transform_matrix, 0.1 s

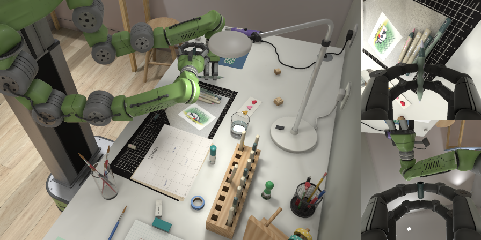R 511 241 303, -26 96 -2, -96 -26 -1, 6, tips 18 -11 130, 18 11 130, -18 6 130, -18 -6 130. L 535 357 63, 9 -35 -93, -40 85 -35, 6, tips 18 11 129, 18 -11 129, -18 -11 129, -18 11 129. Base. Camera 887 -674 973, -30 61 -73, 91 41 -4
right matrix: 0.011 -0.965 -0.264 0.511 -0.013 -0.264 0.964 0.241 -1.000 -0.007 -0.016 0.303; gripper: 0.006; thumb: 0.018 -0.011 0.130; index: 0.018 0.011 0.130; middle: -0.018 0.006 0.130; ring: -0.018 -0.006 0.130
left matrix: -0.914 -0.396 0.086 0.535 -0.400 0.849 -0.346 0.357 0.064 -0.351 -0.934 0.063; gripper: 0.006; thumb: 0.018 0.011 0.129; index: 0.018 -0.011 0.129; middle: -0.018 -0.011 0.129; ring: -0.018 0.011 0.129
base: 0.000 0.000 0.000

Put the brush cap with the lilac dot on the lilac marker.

right matrix: 0.010 -0.964 -0.264 0.511 -0.015 -0.264 0.964 0.241 -1.000 -0.006 -0.017 0.302; gripper: 0.000; thumb: 0.018 0.004 0.120; index: 0.018 -0.012 0.115; middle: -0.018 -0.016 0.113; ring: -0.018 0.015 0.113
left matrix: -0.784 -0.605 0.138 0.531 -0.568 0.610 -0.553 0.338 0.250 -0.512 -0.822 0.083; gripper: 0.000; thumb: 0.018 -0.001 0.122; index: 0.018 0.008 0.116; middle: -0.018 0.009 0.116; ring: -0.018 -0.010 0.115
